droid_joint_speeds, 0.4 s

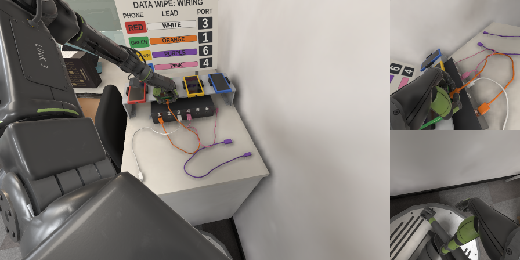R joints -17 3 -2 25 27 0 65, 42 -220 411, 13 58 -81, 9 -82 -57, 96, tips 15 -12 123, 21 106 124, 4 106 125, -13 107 122, -28 104 102. L joints -35 128 -16 89 20 38 74, 439 453 985, 3 -4 -100, -74 67 -5, 2, tips 19 -33 107, 19 -55 108, 7 -45 63, -10 -43 56, -22 -42 51. Torso joints 470. Base. Head 37 50. Camera 80 44 1434, 52 38 -77, 60 -80 0

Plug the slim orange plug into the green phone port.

[0.00, 0.00, -0.01, 0.00, 0.01, 0.00, 0.01, 0.00, 0.000, 0.000, 0.000, 0.000, 0.000, 0.000, 0.000, 0.000, 0.000, 0.000, 0.000, 0.000, 0.000, 0.000, 0.000, 0.00, 0.00, 0.00, 0.00, 0.00, 0.00, 0.00, 1.00, 0.000, 0.000, 0.000, 0.000, 0.000, 0.000, 0.000, 0.000, 0.000, 0.000, 0.000, 0.000, 0.000, 0.000, 0.000, 0.000, 0.000, 0.000, 0.000, 0.00, 0.00]
